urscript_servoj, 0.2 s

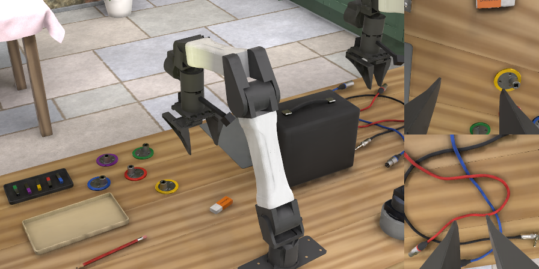R joints 0 23 76 79 88 3, 396 -291 122, 2 3 -100, 5 100 3, 36. L joints 1 23 78 78 90 1, 397 294 116, 2 0 -100, 0 100 0, 75. Camera -696 940 924, 73 -43 -52, -52 -85 -2
servoj([0.0037, 0.4024, 1.3330, 1.3854, 1.5411, 0.0507]) # right
rq_move(133) # right
servoj([0.0127, 0.4017, 1.3558, 1.3618, 1.5670, 0.0157]) # left
rq_move(0) # left

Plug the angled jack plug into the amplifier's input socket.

servoj([0.0174, 0.4364, 1.2835, 1.3754, 1.5455, 0.2654]) # right
